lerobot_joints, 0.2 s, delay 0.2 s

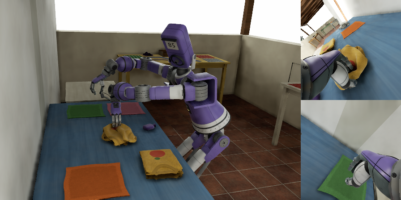R joints 130 70 -96 96 -105 60 -149, 584 -362 968, 0 0 -100, 100 -1 0, 24, tips 15 28 124, 21 66 126, 4 66 125, -13 67 122. L joints 114 -17 -100 52 76 -114 156, 509 -75 845, 0 0 -100, -3 -100 0, 35, tips 15 -22 125, 21 -72 125, 4 -72 125, -13 -72 122. Torso joints 370. Base. Camera 746 1501 1560, -27 -91 -32, -96 27 5
{"right_j1.pos": 129.5, "right_j2.pos": 70.3, "right_j3.pos": -95.5, "right_j4.pos": 96.5, "right_j5.pos": -104.9, "right_j6.pos": 59.8, "right_j7.pos": -148.8, "right_grip.pos": 25, "right_thumb_x.pos": 15.0, "right_thumb_y.pos": 27.6, "right_thumb_z.pos": 124.1, "right_index_x.pos": 21.1, "right_index_y.pos": 66.2, "right_index_z.pos": 125.5, "right_middle_x.pos": 4.2, "right_middle_y.pos": 66.3, "right_middle_z.pos": 125.5, "right_ring_x.pos": -12.7, "right_ring_y.pos": 67.2, "right_ring_z.pos": 121.9, "left_j1.pos": 114.0, "left_j2.pos": -16.7, "left_j3.pos": -100.4, "left_j4.pos": 52.5, "left_j5.pos": 75.6, "left_j6.pos": -113.7, "left_j7.pos": 156.1, "left_grip.pos": 36, "left_thumb_x.pos": 14.6, "left_thumb_y.pos": -22.2, "left_thumb_z.pos": 124.6, "left_index_x.pos": 21.3, "left_index_y.pos": -71.9, "left_index_z.pos": 125.4, "left_middle_x.pos": 3.7, "left_middle_y.pos": -72.0, "left_middle_z.pos": 125.4, "left_ring_x.pos": -13.0, "left_ring_y.pos": -72.0, "left_ring_z.pos": 121.5, "t1.pos": 369.9, "forward.pos": 0.0, "left.pos": 0.0, "turn_left.pos": 0.0}

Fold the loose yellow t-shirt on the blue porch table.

{"right_j1.pos": 129.3, "right_j2.pos": 70.3, "right_j3.pos": -95.7, "right_j4.pos": 96.5, "right_j5.pos": -105.0, "right_j6.pos": 59.6, "right_j7.pos": -148.8, "right_grip.pos": 25, "right_thumb_x.pos": 15.4, "right_thumb_y.pos": 27.3, "right_thumb_z.pos": 123.8, "right_index_x.pos": 21.1, "right_index_y.pos": 66.0, "right_index_z.pos": 125.0, "right_middle_x.pos": 4.2, "right_middle_y.pos": 66.4, "right_middle_z.pos": 125.5, "right_ring_x.pos": -12.6, "right_ring_y.pos": 67.2, "right_ring_z.pos": 121.9, "left_j1.pos": 121.7, "left_j2.pos": -11.2, "left_j3.pos": -100.7, "left_j4.pos": 63.6, "left_j5.pos": 81.4, "left_j6.pos": -115.1, "left_j7.pos": 155.9, "left_grip.pos": 37, "left_thumb_x.pos": 14.7, "left_thumb_y.pos": -21.5, "left_thumb_z.pos": 124.6, "left_index_x.pos": 21.3, "left_index_y.pos": -72.3, "left_index_z.pos": 125.3, "left_middle_x.pos": 3.7, "left_middle_y.pos": -72.5, "left_middle_z.pos": 125.4, "left_ring_x.pos": -13.0, "left_ring_y.pos": -72.6, "left_ring_z.pos": 121.5, "t1.pos": 371.4, "forward.pos": 0.0, "left.pos": 0.0, "turn_left.pos": 0.0}
